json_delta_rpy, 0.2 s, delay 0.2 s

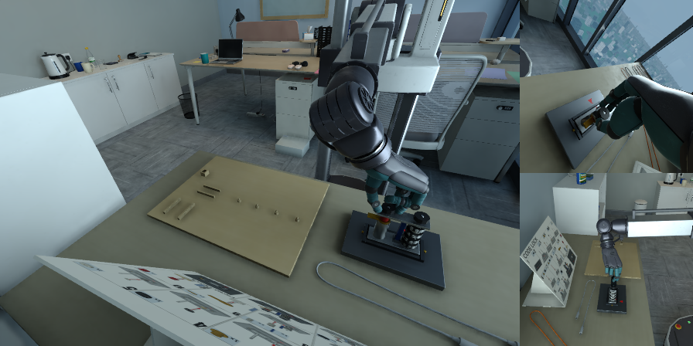R 722 139 111, 2 6 -100, -45 89 5, 21, tips 15 30 123, 24 65 123, 6 65 123, -8 31 78, -18 32 70. Base. Camera 1119 88 443, -70 -40 -59, -46 89 -6

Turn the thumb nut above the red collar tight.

{"arm": {"rotation": {"roll": 0.0, "pitch": -0.1, "yaw": -10.5}, "grip": 0.03, "thumb": {"thumb_x": 1.0, "thumb_y": 9.1, "thumb_z": -3.4}, "index": {"index_x": -0.8, "index_y": -5.7, "index_z": -2.0}, "middle": {"middle_x": 0.0, "middle_y": -4.9, "middle_z": -2.3}, "ring": {"ring_x": 0.0, "ring_y": -0.9, "ring_z": -3.7}, "little": {"little_x": 0.8, "little_y": -1.2, "little_z": -4.4}}}
